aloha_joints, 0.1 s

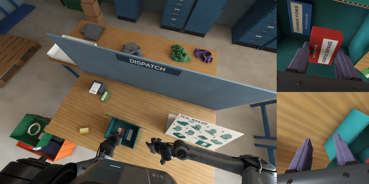R joints 26 53 -98 129 -23 -52 83, 130 -96 924, 5 33 -94, -60 77 24, 44. L joints -29 40 -63 129 57 -57 5, 149 151 922, 34 -6 -94, 14 99 -1, 49. Torso joints 614. Base. Head 10 69. Camera 215 10 1721, 36 6 -93, 18 -98 0
[-0.504, 0.693, -1.097, 2.247, 0.996, -1.000, 0.094, 0.52, 0.446, 0.929, -1.703, 2.258, -0.400, -0.914, 1.447, 0.47, 0.614, 0.000, 0.000, 0.000, 0.176, 1.201]

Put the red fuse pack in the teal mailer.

[-0.471, 0.475, -1.166, 2.118, 1.178, -0.960, -0.121, 0.42, 0.445, 0.927, -1.703, 2.257, -0.399, -0.913, 1.447, 0.47, 0.614, 0.000, 0.000, 0.000, 0.176, 1.201]
